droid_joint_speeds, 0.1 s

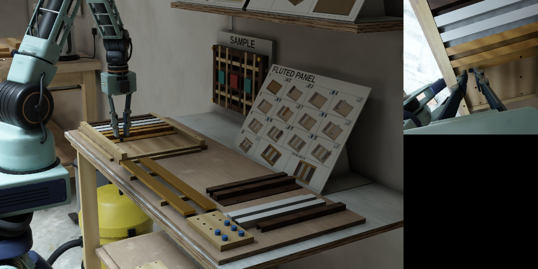R joints -22 27 23 109 -14 46 -37, 381 298 927, 1 0 -100, 100 0 1, 21. Torso joints 339. Base. Camera -220 -1288 1418, 47 83 -29, 87 -49 0

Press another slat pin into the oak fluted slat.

[0.44, -0.42, 0.05, 0.37, 0.19, 0.01, -0.46, 0.85, -0.001, 0.000, 0.000, 0.00]
